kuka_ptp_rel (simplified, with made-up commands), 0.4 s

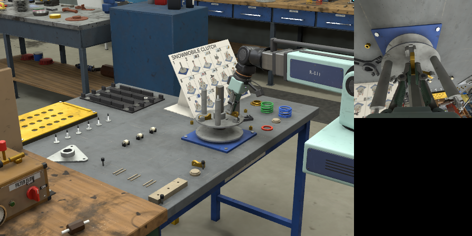R joints 21 86 43 47 11 -72 -22, 627 -173 131, 28 9 -96, 1 99 10, 8. Torso joints 701. Base. Camera -334 1342 795, 59 -72 -36, -78 -62 -2

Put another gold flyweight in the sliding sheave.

PTP_REL {A1 0.19, A2 -0.28, A3 0.5, A4 0.4, A5 0.06, A6 0.23, A7 -0.25}
GRIP(0.4)
